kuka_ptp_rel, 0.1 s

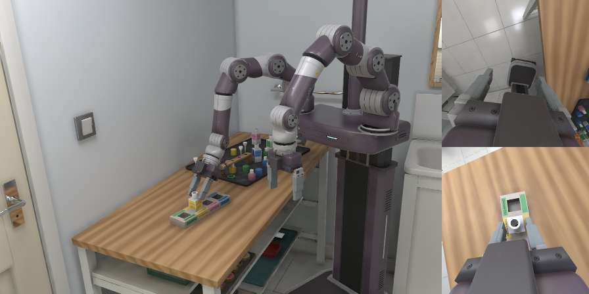R joints 9 53 25 92 -29 -31 7, 565 -212 83, 62 16 -77, 25 -97 0, 44. L joints -2 33 17 93 0 37 2, 483 172 212, 0 0 -100, 0 -100 0, 94. Torso joints 799. Base. Camera 1270 996 742, -53 -78 -32, -81 58 -5

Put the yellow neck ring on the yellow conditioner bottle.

R: PTP_REL {A1 0.27, A2 -3.37, A3 0.66, A4 1.34, A5 3.20, A6 2.98, A7 -5.98}
